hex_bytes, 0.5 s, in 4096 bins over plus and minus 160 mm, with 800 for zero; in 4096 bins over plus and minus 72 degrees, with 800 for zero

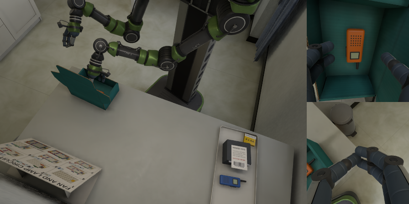R -446 923 875, -50 82 -27, -48 0 88, 0, tips 0 -4 144, 12 4 146, -12 4 146. L -273 1019 675, -8 99 -14, -41 -16 -90, 76, tips 0 47 146, 12 -46 147, -12 -46 147. Base. Camera 1904, 4 87 49, 100 -4 0

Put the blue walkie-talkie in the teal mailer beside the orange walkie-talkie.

800800800800800800FFF800800800800800800800800800E4679D6F482B85C5F61DC800867803800793800800792802800800800
